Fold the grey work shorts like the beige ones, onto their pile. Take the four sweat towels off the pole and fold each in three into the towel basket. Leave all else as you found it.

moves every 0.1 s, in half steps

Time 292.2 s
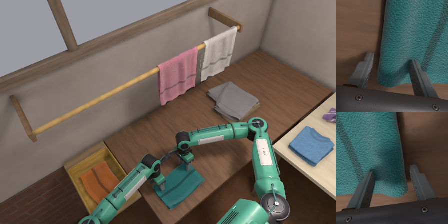C550 R512813409505599486438513578054e602750425 L475812382512599493561487422055e415755310

R498506498 L500506498
R498506498 L500506498
R501506496 L500506498
R501508496 L501506496
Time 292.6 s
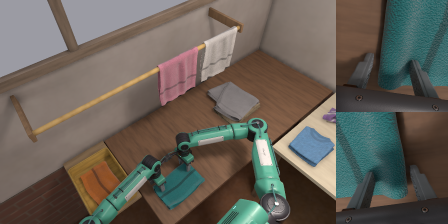C550 R512814409505599486438513578054e602751425 L475814382512599493561487422055e415756310

R501508496 L503506497
R501508496 L503506497
R501506496 L500506498
R501506496 L500504498500500498500
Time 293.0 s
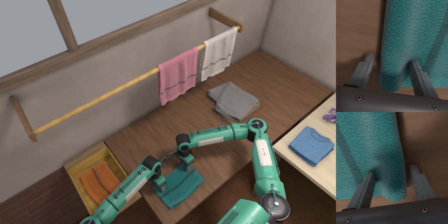C550 R512815409504599487438513578054e601752425 L476815381512599493561486422055e415756310

R501506496500502500492 L501502496500500498491
R503504495 L503502495
R506504493500500500493 L504502493500500500490
R506504491 L503502495
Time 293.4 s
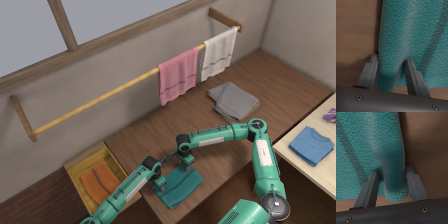C550 R512815408505599486439514578040e602752425 L476815381513599492561486422039e415757310

R504506493500500500490 L503502495500500502492
R506506491500500500490 L506502491
R506506493500500500495 L504504493502500500495
R506504493 L504504493
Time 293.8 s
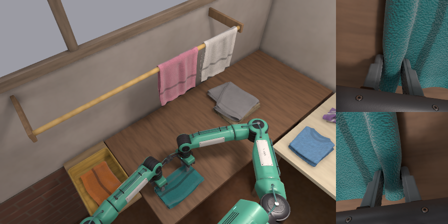C550 R513815407505599486439514578026e602752425 L477815380513599492561486422027e415757310

R506506493502500500493 L504504493500500500493
R506506491 L504504491
R506506493500500500493 L504504493500500500492
R506504491 L504504491
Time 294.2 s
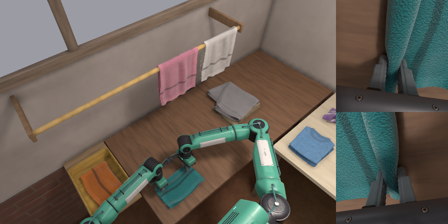C550 R514815406504599486439513578017e603752425 L478815379513599492561486422016e415757310

R506506491500500500491 L504506491500500500492
R508506491500500500492 L504504491
R508504491500500498494 L504504491500500500494
R508506491500500498494 L504504491500500500494
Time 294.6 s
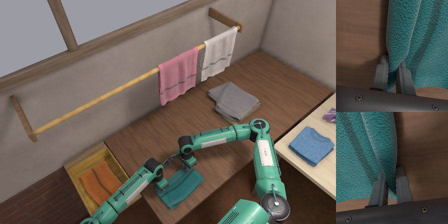C550 R515815405504599486439513578011e604752424 L479814378513599493561486422012e414757309

R506506493500500500494 L504506493500500500494
R505506495500500500495
R505506497498500498495
L501504496
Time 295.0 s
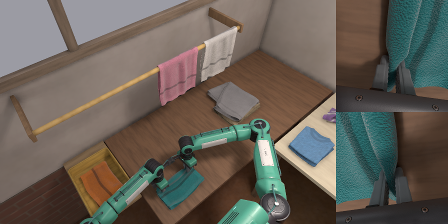C550 R515815404504599486439513578010e604752424 L479814377513599493561486422011e414757309

hold
hold
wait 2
R505494497502500500500 L504492493
R505478495502500502500 L506478491502500502500
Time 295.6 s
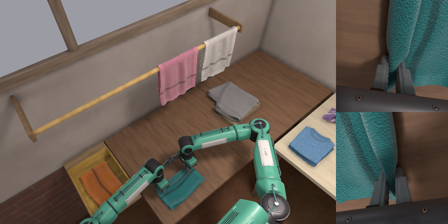C550 R515814404504599487439513578010e605752424 L480813377513599493561486422011e414757309

R506460491502500502500 L509460488
R506444489503500503500 L509446488503500503500
R506436489503502505500 L507438487503500503500
R506436489503502505500 L506436489503500503500
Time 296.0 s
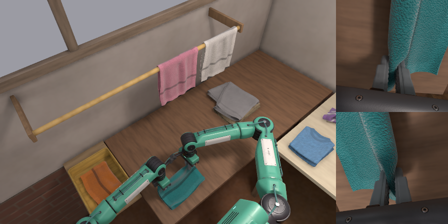C550 R517802402501599488439510579009e607748424 L481802375511599495561490422011e413751309

R506436489503502503500 L504438491503502503500
R504434489503502503500 L502436492506504501500
R503432486503504503500e504466499 L500432492504504501500e499460496
R505428485503506503500 L498428491503506503500
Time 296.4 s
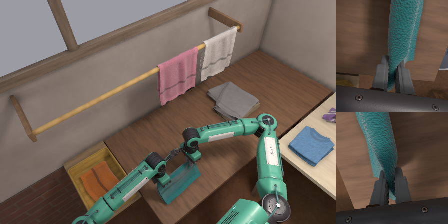C550 R517789400499600491441507580009e609742424 L482788373510600498559493420011e413744308

R505428485503506503500 L498428491503506503500
R503428484503506503500 L496430491503506503500
R500432482503506503500 L493432492503506503500
R498434481505506503500 L494434491503506503500
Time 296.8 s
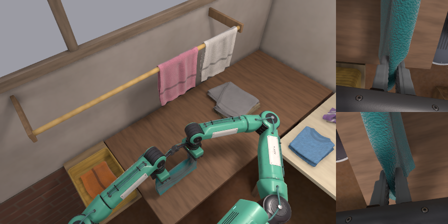C550 R518774397496600493444503583009e609735423 L481774372508600501556496417011e413736307

R497442483506506501500 L494444491505506503500
R496450483504506501500e488470497 L492452490505506503500
R492460482503512503500 L490462492503510503500
R488470479502518502500 L486468491502518502500e494486489
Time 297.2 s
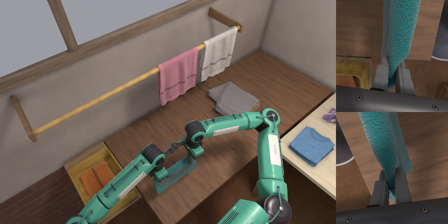C550 R517764394494600497450500587009e607729422 L479764371506600503550500414011e413731305

R483474476500522500500 L477474495500522500500e493490486
R476476470500526500500 L465476499500526500500
R469478463500526500500 L455478501500526500500
R466480458500526500500 L449480501500526500500e489486477
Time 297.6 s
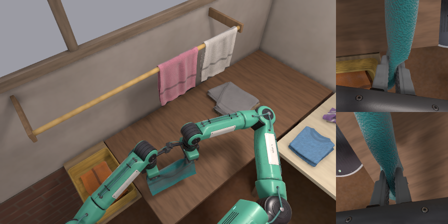C550 R511760387494600498466500594009e600725422 L471759371507600502534499406011e411729302

R462482457500528500500 L446484505500528500500e489474473
R462486457500528500500 L445486507502528500500
R462492457500528500500 L447490507502526500500
R462496459500526502500 L448494505500526502500
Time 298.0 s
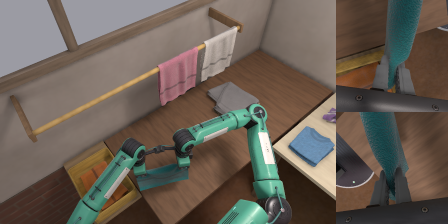C550 R503758379494600499486500599009e589719421 L460757372507600501514500401010e408726297

R459498461500526502500e449478489 L448496505500526502500e491494484
R457498464500526500500 L452498506500524500500e494482480
R454498468500524500500 L452498506500524500500e495488485
R449498469500524500500 L449498508502524500500
